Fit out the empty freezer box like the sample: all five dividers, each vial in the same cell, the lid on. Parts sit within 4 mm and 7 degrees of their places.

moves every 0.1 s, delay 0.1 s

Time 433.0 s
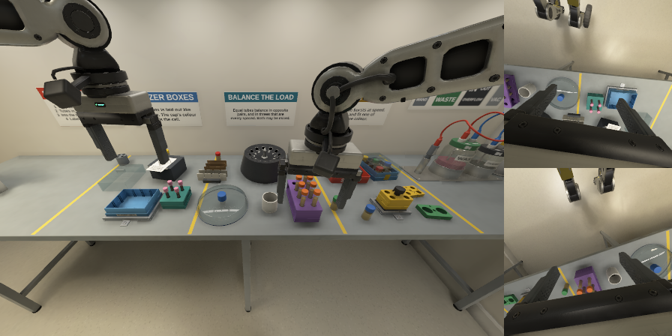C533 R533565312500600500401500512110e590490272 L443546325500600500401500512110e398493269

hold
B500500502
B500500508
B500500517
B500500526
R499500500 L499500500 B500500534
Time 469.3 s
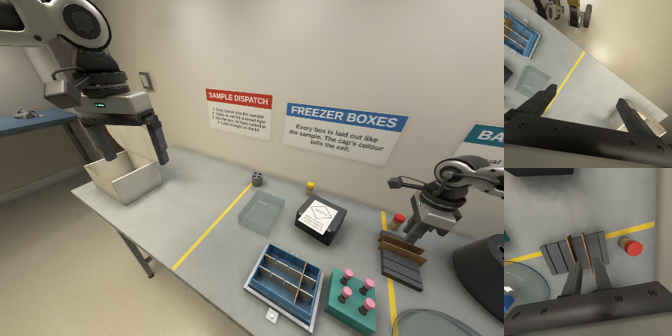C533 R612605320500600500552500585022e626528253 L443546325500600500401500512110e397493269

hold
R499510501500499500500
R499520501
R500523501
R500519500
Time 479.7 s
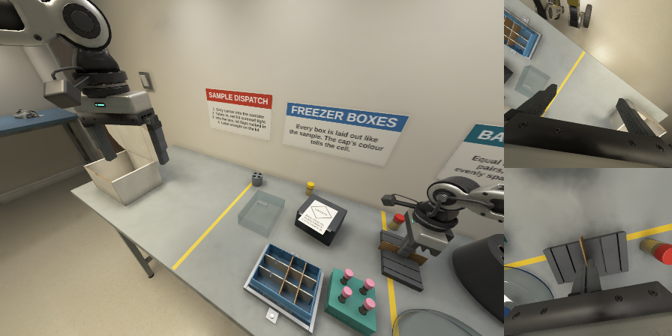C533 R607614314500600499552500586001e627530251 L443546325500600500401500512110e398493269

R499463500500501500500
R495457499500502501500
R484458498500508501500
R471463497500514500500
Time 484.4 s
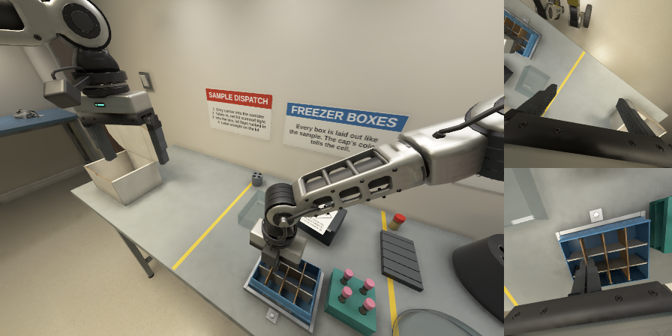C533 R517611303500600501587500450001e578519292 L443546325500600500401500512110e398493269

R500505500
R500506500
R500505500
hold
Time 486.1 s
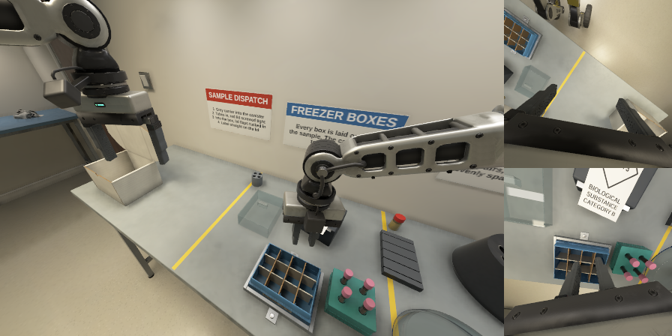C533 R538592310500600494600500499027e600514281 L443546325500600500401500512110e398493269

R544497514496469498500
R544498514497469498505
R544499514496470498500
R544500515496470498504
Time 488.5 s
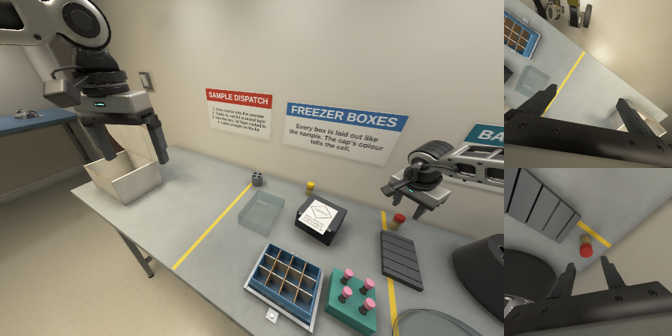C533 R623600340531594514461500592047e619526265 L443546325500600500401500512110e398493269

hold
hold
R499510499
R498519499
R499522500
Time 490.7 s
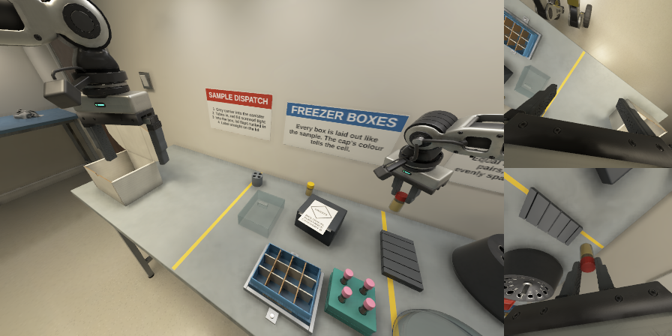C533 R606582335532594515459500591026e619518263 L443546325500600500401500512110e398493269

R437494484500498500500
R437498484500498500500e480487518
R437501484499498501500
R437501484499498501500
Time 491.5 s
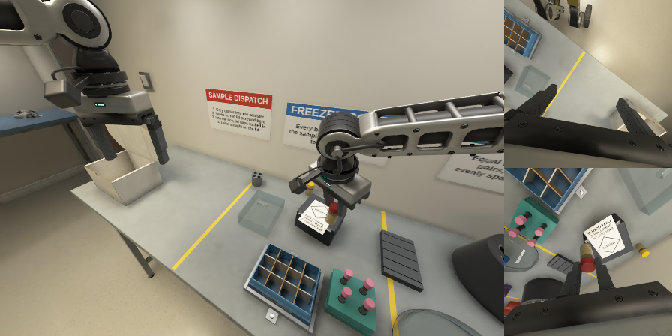C533 R552579321531594516453500588026e599509279 L443546325500600500401500512110e398493269

R439508485500497500500
R442512485
R450514487500498501500
R461514489
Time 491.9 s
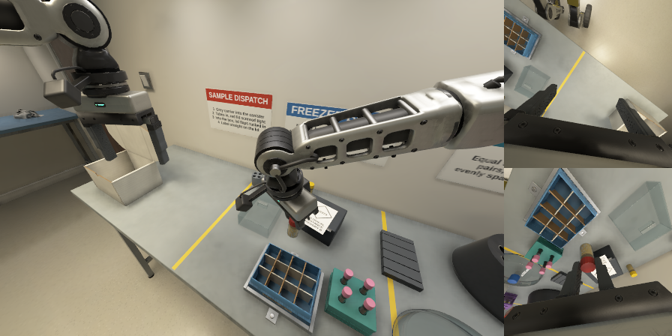C533 R524584314530594517450500587026e575510290 L443546325500600500401500512110e398493269

R477515494
R490514498
R498510500
R500505500
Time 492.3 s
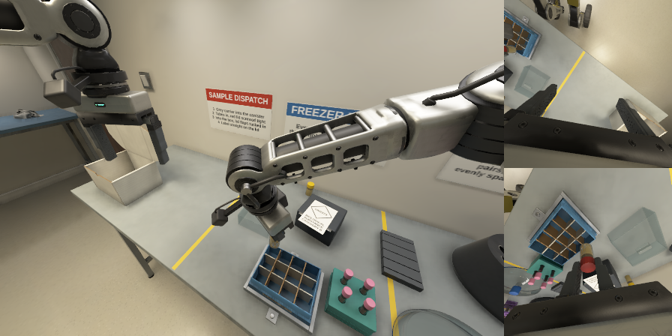C533 R518590312530594517450500586026e568513293 L443546325500600500401500512110e398493269

R500502500500499500500
R500501500
hold
hold
R501508500501500499500
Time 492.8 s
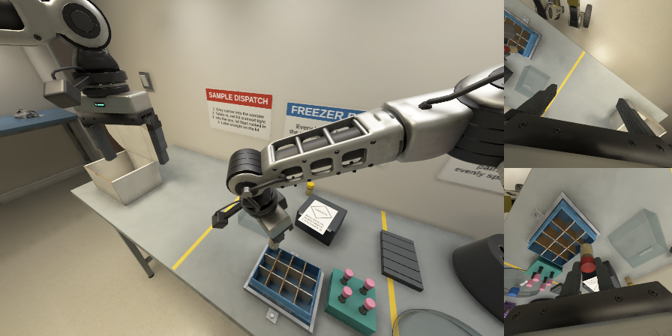C533 R518591312529594517449500586026e568513293 L443546325500600500401500512110e398493269

R501515501
R500519501501500499500
R500518500
R500518500
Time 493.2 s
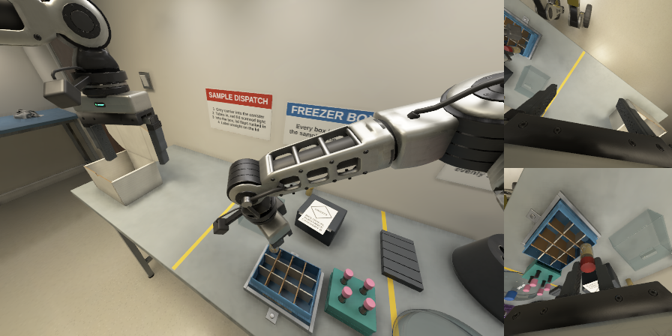C533 R518596313531593518449500586026e567516294 L443546325500600500401500512110e398493269

R500517500
R500516500
R500514500
R500512500
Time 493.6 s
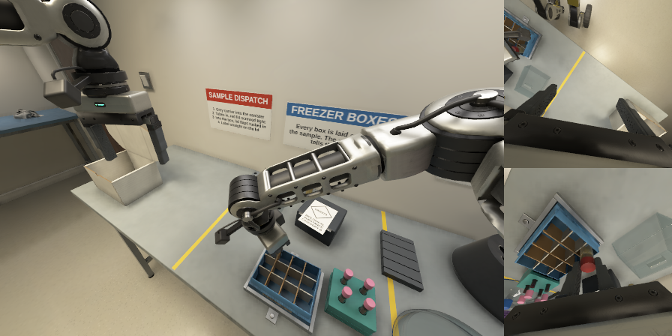C533 R518603313531593519449500586026e566520295 L443546325500600500401500512110e398493269

R500509500
R500505500
hold
hold
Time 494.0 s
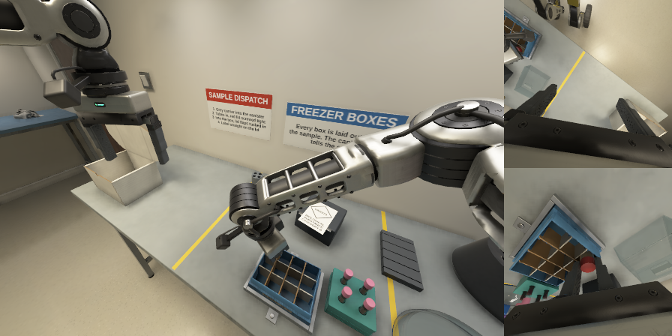C533 R518607313531593519449500586026e565523296 L443546325500600500401500512110e398493269

R500501500499500500510
R500498500499500500509
R500487500
R503475499
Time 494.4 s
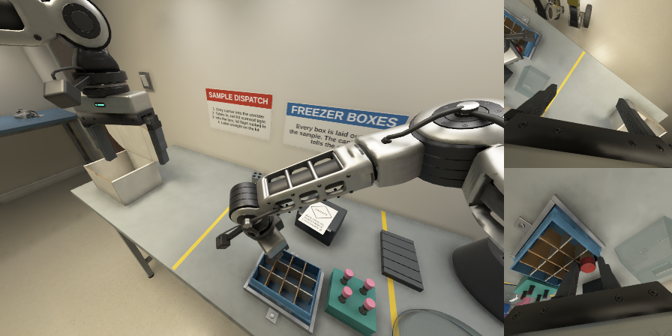C533 R518606313531593518449501586035e565523295 L443546325500600500401500512110e398493269

R517471496499500502500e523479492
R533472494497500505506e544478486
R549476491495500507500
R559480488494500509505
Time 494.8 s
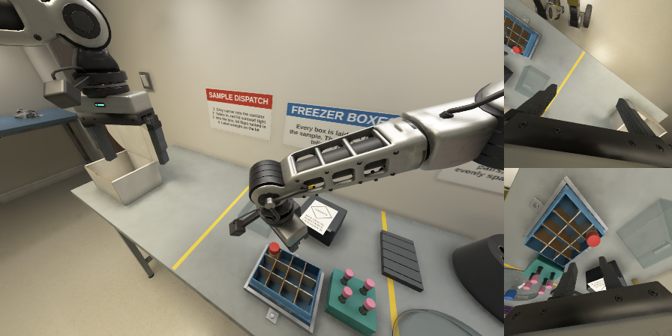C533 R528594311526595516449500586041e575515292 L443546325500600500401500512110e398493269

R563482487494500509500
R563483487494500509500
R562483487494501509500
R561482487495501508503e553509440
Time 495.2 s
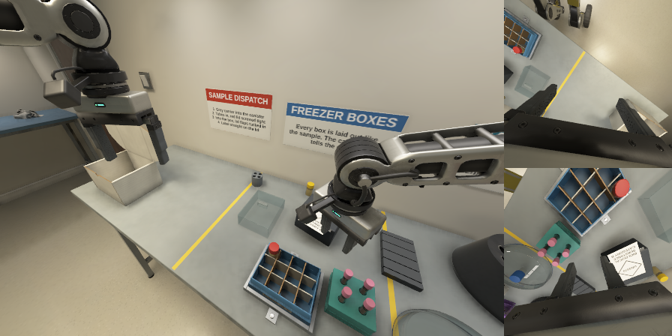C533 R557586305511599507449500586046e613515268 L443546325500600500401500512110e398493269

R555484489495500507500e540509445
R547486491495500506500
R535490494496500505500
R524493496498500503500
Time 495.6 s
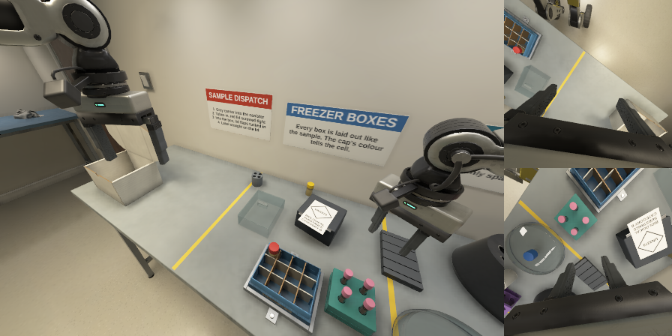C533 R577580301501600501449500586049e627519249 L443546325500600500401500512110e397493269

R512497497499500501500
R504499499
hold
hold
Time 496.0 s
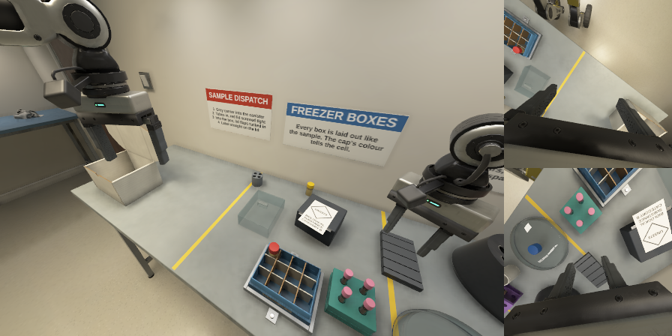C533 R580579300500600500449500586049e628520246 L443546325500600500401500512110e398493269

B500500497
B500500487
B500500472
R501500500 L501500500 B500500457
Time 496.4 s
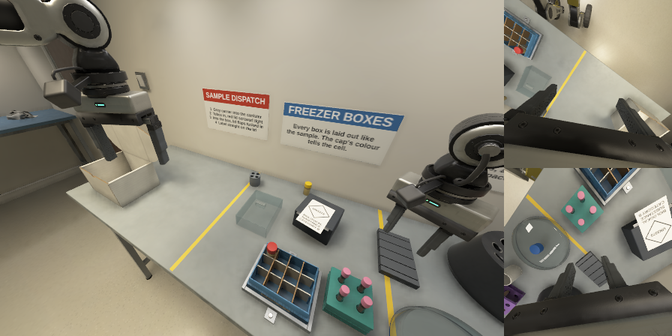C533 R580579300500600500449500586049e628520247 L443546325500600500401500512110e397493268

B500500445
R501500499 L501500500 B500500436
R501500499 L501500501 B500500430
B500500426
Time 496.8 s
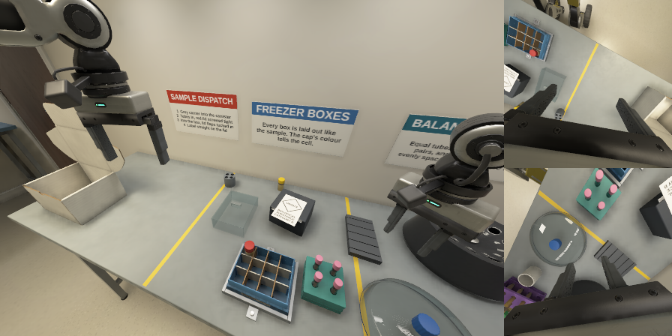C533 R581579300500600500449500586049e627520249 L444546325500600500401500512110e396493266

B500500426
B500500429
B500500436
B500500445
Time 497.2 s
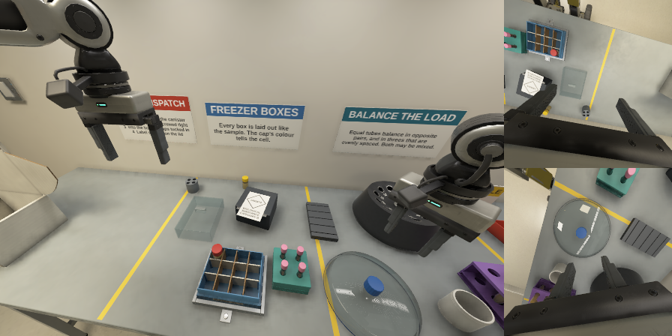C533 R581579300500600500449500586049e627520249 L444546325500600500401500512110e397493267

B500500457
L499500499 B500500471
R499500501 B500500486
L498500499
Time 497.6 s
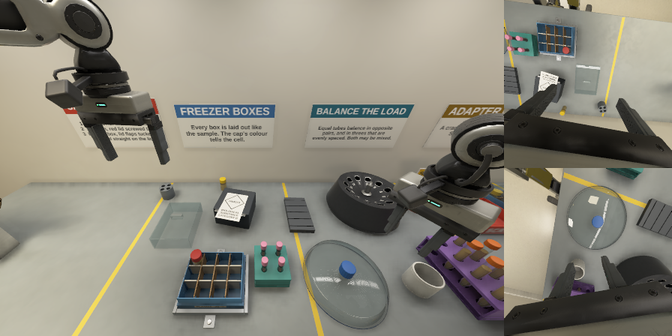C533 R581579300500600500449500586049e628520246 L444546325500600500401500512110e397493269

R499500501
hold
hold
R513500498501503499500
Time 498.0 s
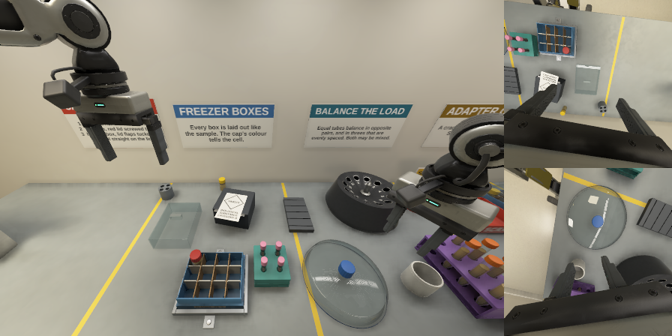C533 R581579300500600500449500586049e628520246 L443546325500600500401500512110e397493269

R527499497501506498500
R542499495502510497500
R553499494502513496500
R562499492502515494500
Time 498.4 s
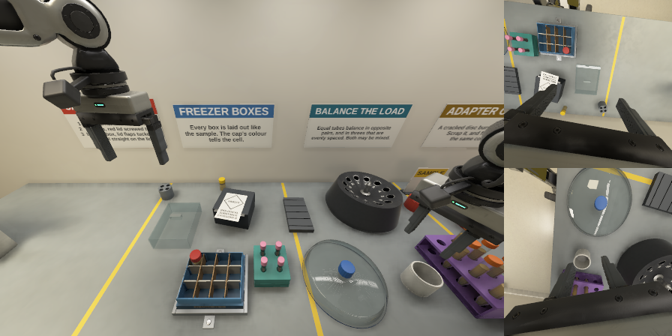C533 R594578299503600502459500591049e631524239 L443546325500600500401500512110e397493269

R568500491501516493500
R570500491501516493500
R571500491501516494500
R571500490501516493500
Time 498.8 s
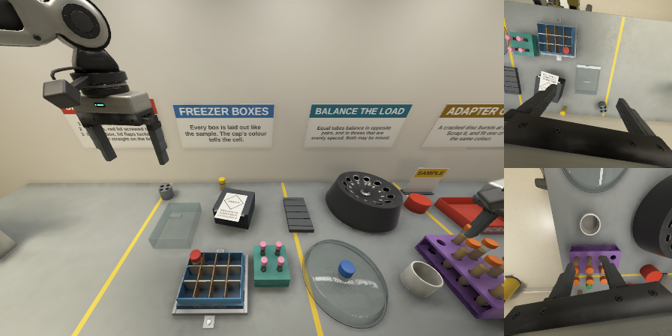C533 R622578295512599502481500598049e633531226 L443546325500600500401500512110e397493269

R571500490500517493500
R571500491500517493500
R571500491500517492500
R571501490500516492500
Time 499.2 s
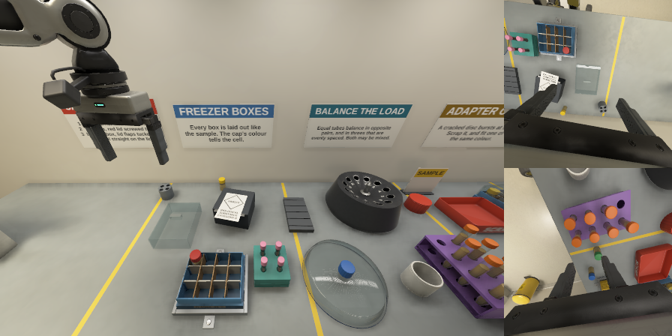C533 R653578291521598498506501600049e634534221 L443546325500600500401500512110e397493269

R570505491499516493500e499493513
R564519492499515493500e499492518
R555532493499513494500e498495522
R543538494499510495500e498498524
